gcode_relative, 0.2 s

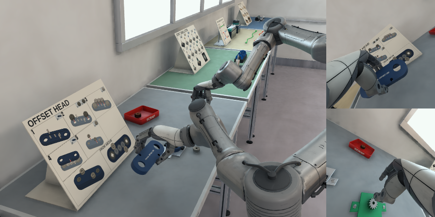R 626 -306 71, 11 -3 -99, 91 -41 11, 26, tips 14 20 134, 17 78 135, 6 47 80, -10 43 71. L 673 225 110, 50 -1 -86, -86 6 -50, 52, tips 13 -15 134, 25 -83 135, 7 -83 136, -11 -83 131. Base. Camera 349 1083 654, 29 -88 -39, -95 -31 1

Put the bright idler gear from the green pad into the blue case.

T1 G91 G1 X-25.2 Y-5.8 Z-8.7 A0.5 B2.5 C-3.2 S13.0
T1 M100 (thumb) 0.2 11.3 -2.1
T1 M100 (index) 1.4 -14.0 -2.1
T1 M100 (middle) -0.5 -0.1 -3.0
T1 M100 (ring) -1.2 1.0 -2.3
T2 G91 G1 X0.0 Y0.0 Z0.0 A0.0 B0.0 C0.0 S36.9
